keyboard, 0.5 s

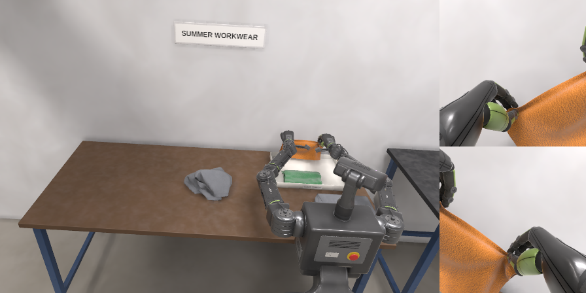R 675 1003 1737, -6 70 71, -2 -71 70, 0, tips 19 51 120, 21 62 126, 4 52 123, -12 52 121, -28 54 109. L 481 999 1750, 13 70 70, -1 71 -71, 0, tips 16 -45 121, 20 -60 125, 4 -59 125, -12 -53 122, -28 -55 110. Base. Camera 1154, 2 52 85, 100 -5 0

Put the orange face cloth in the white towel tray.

R> f34 s15 L> a1 f33 s15
